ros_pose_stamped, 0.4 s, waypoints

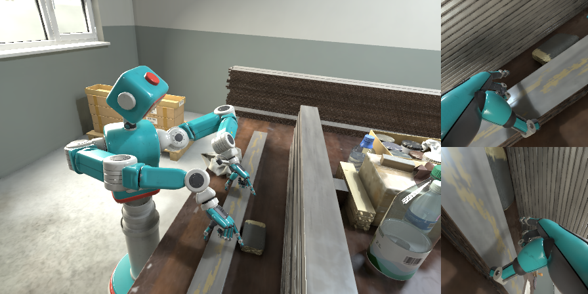R 483 123 48, 33 -29 -90, 70 71 3, 53, tips 10 -7 79, 16 83 75, 4 29 49, -6 27 44, -14 26 40. L 336 267 46, 30 -31 -90, -71 -71 1, 54, tips 10 7 79, 15 -83 75, 4 -29 49, -7 -26 44, -15 -26 40. Camera 821 -93 534, -76 44 -48, 47 88 6
right_pose: {position: {x: 0.4831, y: 0.1233, z: 0.0476}, orientation: {x: 0.374, y: 0.900, z: -0.072, w: 0.212}}
right_gripper: {position: 0.0535}
right_thumb: {thumb_x: 0.0100, thumb_y: -0.0074, thumb_z: 0.0793}
right_index: {index_x: 0.0156, index_y: 0.0834, index_z: 0.0748}
right_middle: {middle_x: 0.0040, middle_y: 0.0285, middle_z: 0.0494}
right_ring: {ring_x: -0.0062, ring_y: 0.0267, ring_z: 0.0436}
right_little: {little_x: -0.0143, little_y: 0.0261, little_z: 0.0397}
left_pose: {position: {x: 0.3359, y: 0.2667, z: 0.0462}, orientation: {x: 0.902, y: -0.372, z: 0.202, w: 0.087}}
left_gripper: {position: 0.0537}
left_thumb: {thumb_x: 0.0101, thumb_y: 0.0074, thumb_z: 0.0793}
left_index: {index_x: 0.0155, index_y: -0.0833, index_z: 0.0749}
left_middle: {middle_x: 0.0037, middle_y: -0.0292, middle_z: 0.0494}
left_ring: {ring_x: -0.0069, ring_y: -0.0263, ring_z: 0.0440}
left_little: {little_x: -0.0145, little_y: -0.0255, little_z: 0.0399}

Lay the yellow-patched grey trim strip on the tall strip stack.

right_pose: {position: {x: 0.4828, y: 0.1233, z: 0.0257}, orientation: {x: 0.374, y: 0.900, z: -0.072, w: 0.213}}
right_gripper: {position: 0.0530}
right_thumb: {thumb_x: 0.0100, thumb_y: -0.0075, thumb_z: 0.0793}
right_index: {index_x: 0.0156, index_y: 0.0828, index_z: 0.0752}
right_middle: {middle_x: 0.0040, middle_y: 0.0285, middle_z: 0.0493}
right_ring: {ring_x: -0.0062, ring_y: 0.0267, ring_z: 0.0442}
right_little: {little_x: -0.0142, little_y: 0.0262, little_z: 0.0397}
left_pose: {position: {x: 0.3359, y: 0.2667, z: 0.0248}, orientation: {x: 0.902, y: -0.372, z: 0.201, w: 0.086}}
left_gripper: {position: 0.0532}
left_thumb: {thumb_x: 0.0100, thumb_y: 0.0075, thumb_z: 0.0793}
left_index: {index_x: 0.0154, index_y: -0.0834, index_z: 0.0750}
left_middle: {middle_x: 0.0036, middle_y: -0.0284, middle_z: 0.0498}
left_ring: {ring_x: -0.0069, ring_y: -0.0264, ring_z: 0.0446}
left_little: {little_x: -0.0143, little_y: -0.0255, little_z: 0.0399}
